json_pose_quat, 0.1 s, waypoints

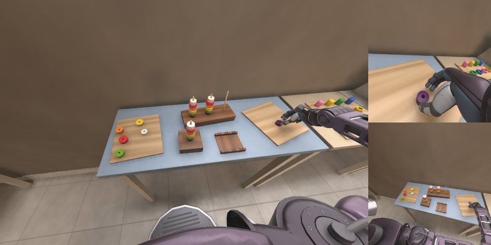R 415 -574 904, 29 25 -93, 66 -75 0, 32, tips 13 17 104, 20 62 105, 5 62 105, -8 34 55, -18 33 50. Base. Camera 125 -20 1353, 64 -13 -76, -20 -98 0
{"arm": {"position": [0.415, -0.574, 0.904], "rotation": [0.066, -0.919, -0.344, -0.180], "gripper": 0.032, "thumb": [0.013, 0.017, 0.104], "index": [0.020, 0.062, 0.105], "middle": [0.005, 0.062, 0.105], "ring": [-0.008, 0.034, 0.055], "little": [-0.018, 0.033, 0.050]}, "base": [0.000, 0.000, 0.000]}

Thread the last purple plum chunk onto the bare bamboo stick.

{"arm": {"position": [0.419, -0.571, 0.887], "gripper": 0.033, "little": [-0.017, 0.033, 0.050]}}
